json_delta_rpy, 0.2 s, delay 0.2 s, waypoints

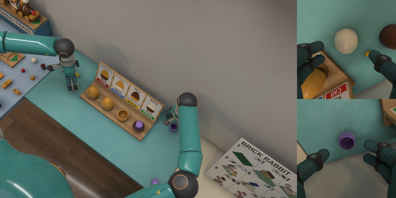R 621 -255 75, 5 -2 -100, 28 96 0, 52, tips 0 -35 146, 12 34 146, -12 34 146. L 501 234 73, 0 0 -100, 64 77 0, 68, tips 0 43 145, 12 -42 146, -12 -42 146. Base. Camera 102 -298 1216, 42 16 -89, 58 -80 13

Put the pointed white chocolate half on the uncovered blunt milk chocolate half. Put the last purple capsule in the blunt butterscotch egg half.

{"right": {"position": {"x": -0.1, "y": 0.0, "z": -24.9}, "rotation": {"roll": -0.1, "pitch": -0.1, "yaw": -0.2}, "grip": 0.33, "thumb": {"thumb_x": 0.0, "thumb_y": 5.0, "thumb_z": 0.0}, "index": {"index_x": 0.0, "index_y": -5.0, "index_z": 0.0}, "middle": {"middle_x": 0.0, "middle_y": -5.0, "middle_z": 0.0}}, "left": {"position": {"x": 0.0, "y": 0.0, "z": -34.7}, "rotation": {"roll": -0.1, "pitch": -0.2, "yaw": 0.0}, "grip": 0.46, "thumb": {"thumb_x": 0.0, "thumb_y": -5.0, "thumb_z": 0.0}, "index": {"index_x": 0.0, "index_y": 5.0, "index_z": 0.0}, "middle": {"middle_x": 0.0, "middle_y": 5.0, "middle_z": 0.0}}, "base": {"forward": -0.8, "left": 0.0, "turn_left": 0.0}}
